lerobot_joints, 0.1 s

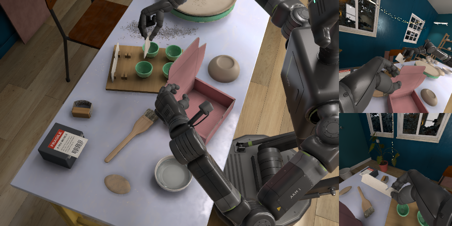R joints 105 62 -80 106 78 -52 70, 582 -201 272, 17 58 -79, 98 -16 9, 0, tips 15 39 123, 23 53 126, 6 53 125, -10 43 56, -22 42 51. L joints 66 37 -24 100 106 -72 28, 486 85 323, -36 -76 -54, -81 54 -23, 18, tips 15 -31 124, 24 -63 126, 7 -63 125, -10 -40 66, -22 -39 60. Torso joints 192. Base. Camera 556 676 1114, -4 -55 -83, -100 2 4
{"right_j1.pos": 104.5, "right_j2.pos": 62.0, "right_j3.pos": -80.0, "right_j4.pos": 106.2, "right_j5.pos": 78.1, "right_j6.pos": -52.3, "right_j7.pos": 70.3, "right_grip.pos": 0, "right_thumb_x.pos": 15.2, "right_thumb_y.pos": 39.0, "right_thumb_z.pos": 123.5, "right_index_x.pos": 23.3, "right_index_y.pos": 52.6, "right_index_z.pos": 125.6, "right_middle_x.pos": 6.4, "right_middle_y.pos": 52.8, "right_middle_z.pos": 124.8, "right_ring_x.pos": -10.4, "right_ring_y.pos": 42.9, "right_ring_z.pos": 55.8, "right_little_x.pos": -22.0, "right_little_y.pos": 41.8, "right_little_z.pos": 51.1, "left_j1.pos": 66.2, "left_j2.pos": 37.1, "left_j3.pos": -24.4, "left_j4.pos": 99.9, "left_j5.pos": 105.6, "left_j6.pos": -71.8, "left_j7.pos": 28.2, "left_grip.pos": 19, "left_thumb_x.pos": 15.1, "left_thumb_y.pos": -30.5, "left_thumb_z.pos": 124.3, "left_index_x.pos": 23.6, "left_index_y.pos": -63.3, "left_index_z.pos": 125.7, "left_middle_x.pos": 6.5, "left_middle_y.pos": -63.5, "left_middle_z.pos": 125.5, "left_ring_x.pos": -10.1, "left_ring_y.pos": -40.4, "left_ring_z.pos": 66.4, "left_little_x.pos": -21.6, "left_little_y.pos": -39.3, "left_little_z.pos": 60.1, "t1.pos": 192.3, "forward.pos": 0.0, "left.pos": 0.0, "turn_left.pos": 0.0}

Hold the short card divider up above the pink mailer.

{"right_j1.pos": 105.5, "right_j2.pos": 63.8, "right_j3.pos": -79.5, "right_j4.pos": 111.3, "right_j5.pos": 77.6, "right_j6.pos": -46.8, "right_j7.pos": 79.5, "right_grip.pos": 0, "right_thumb_x.pos": 16.2, "right_thumb_y.pos": 48.1, "right_thumb_z.pos": 120.4, "right_index_x.pos": 22.8, "right_index_y.pos": 47.4, "right_index_z.pos": 124.0, "right_middle_x.pos": 6.0, "right_middle_y.pos": 49.2, "right_middle_z.pos": 123.0, "right_ring_x.pos": -10.2, "right_ring_y.pos": 42.4, "right_ring_z.pos": 55.8, "right_little_x.pos": -21.4, "right_little_y.pos": 41.3, "right_little_z.pos": 51.9, "left_j1.pos": 64.6, "left_j2.pos": 34.4, "left_j3.pos": -23.4, "left_j4.pos": 99.8, "left_j5.pos": 105.5, "left_j6.pos": -65.8, "left_j7.pos": 33.9, "left_grip.pos": 18, "left_thumb_x.pos": 15.1, "left_thumb_y.pos": -31.3, "left_thumb_z.pos": 124.3, "left_index_x.pos": 23.6, "left_index_y.pos": -63.5, "left_index_z.pos": 125.8, "left_middle_x.pos": 6.8, "left_middle_y.pos": -63.2, "left_middle_z.pos": 125.6, "left_ring_x.pos": -10.2, "left_ring_y.pos": -40.4, "left_ring_z.pos": 66.5, "left_little_x.pos": -21.3, "left_little_y.pos": -39.4, "left_little_z.pos": 60.1, "t1.pos": 193.1, "forward.pos": 0.0, "left.pos": -0.1, "turn_left.pos": 0.0}
